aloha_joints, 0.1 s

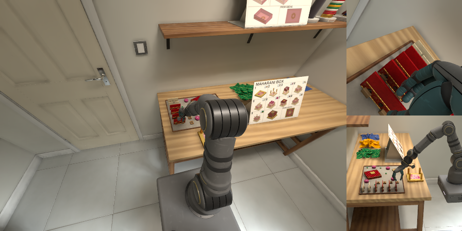R joints 2 15 -8 121 55 13 -66, 497 -32 82, -1 0 -100, 99 10 -1, 23, tips 13 22 105, 17 58 105, 3 57 106. Torso joints 510. Base. Camera 16 141 680, 65 -15 -75, -23 -97 0
[0.039, 0.269, -0.136, 2.119, 0.966, 0.235, -1.151, 0.29, 0.013, 0.022, 0.105, 0.017, 0.058, 0.105, 0.003, 0.057, 0.106, 0.510, 0.000, 0.000, 0.000]

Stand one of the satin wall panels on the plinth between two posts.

[-0.164, 0.327, -0.279, 2.074, 0.858, 0.155, -0.860, 0.29, 0.013, 0.021, 0.105, 0.017, 0.058, 0.105, 0.003, 0.057, 0.106, 0.510, 0.000, 0.000, 0.000]
